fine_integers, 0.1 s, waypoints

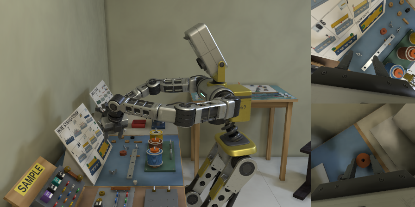R 697 -278 27, 50 -29 -82, -49 -87 1, 40. L 590 180 182, 14 -39 -91, -94 -35 1, 59. Base. Camera 555 1540 733, -12 -95 -28, -99 13 -2
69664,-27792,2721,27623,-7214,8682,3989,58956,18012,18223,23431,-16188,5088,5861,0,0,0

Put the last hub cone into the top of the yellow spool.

69704,-27807,2695,27742,-7150,8725,3194,59663,18654,14997,21532,-18291,4790,5861,39,-5,2
